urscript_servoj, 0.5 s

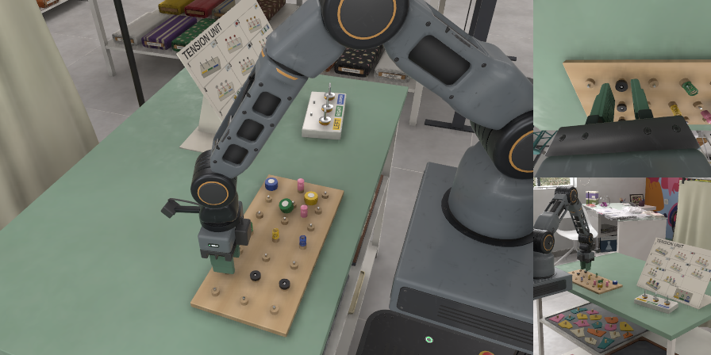R joints -24 45 104 0 31 11, 473 181 47, 0 0 -100, 21 -98 0, 28. Torso joints 496. Base. Camera 153 664 701, 33 -70 -63, -92 -40 -4
servoj([-0.4114, 0.7867, 1.8158, 0.0036, 0.5378, 0.1931])
rq_move(178)
set_torso([0.496])
set_base([0.000, 0.000, 0.0000])

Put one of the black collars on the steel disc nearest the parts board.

servoj([-0.4134, 0.8247, 1.8035, -0.0037, 0.5129, 0.2008])
set_base([0.000, 0.000, 0.0001])
